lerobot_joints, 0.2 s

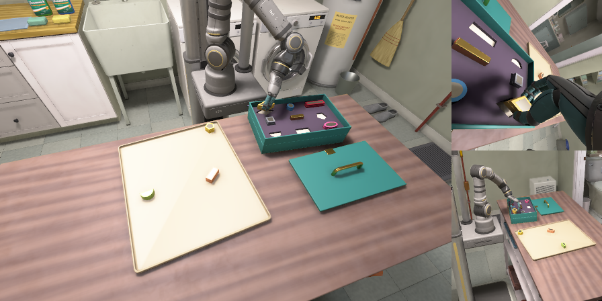R joints -52 -6 -5 135 -43 67 102, 310 107 953, -15 -19 -97, 80 -61 0, 28, tips 13 19 104, 20 59 105, 6 60 105. Torso joints 525. Base. Camera 903 -253 1478, -61 21 -76, 30 95 2
{"j1.pos": -51.9, "j2.pos": -5.6, "j3.pos": -5.2, "j4.pos": 135.0, "j5.pos": -42.7, "j6.pos": 67.0, "j7.pos": 102.4, "grip.pos": 35, "thumb_x.pos": 12.9, "thumb_y.pos": 18.7, "thumb_z.pos": 104.2, "index_x.pos": 19.5, "index_y.pos": 59.1, "index_z.pos": 105.4, "middle_x.pos": 5.7, "middle_y.pos": 59.6, "middle_z.pos": 104.9, "t1.pos": 524.7, "forward.pos": 0.0, "left.pos": 0.0, "turn_left.pos": 0.0}

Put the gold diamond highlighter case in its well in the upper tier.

{"j1.pos": -51.7, "j2.pos": -3.8, "j3.pos": -5.1, "j4.pos": 135.9, "j5.pos": -43.4, "j6.pos": 64.9, "j7.pos": 104.3, "grip.pos": 16, "thumb_x.pos": 13.7, "thumb_y.pos": 31.0, "thumb_z.pos": 101.5, "index_x.pos": 18.8, "index_y.pos": 52.4, "index_z.pos": 104.1, "middle_x.pos": 5.1, "middle_y.pos": 53.7, "middle_z.pos": 103.1, "t1.pos": 524.7, "forward.pos": 0.1, "left.pos": -0.1, "turn_left.pos": 0.0}
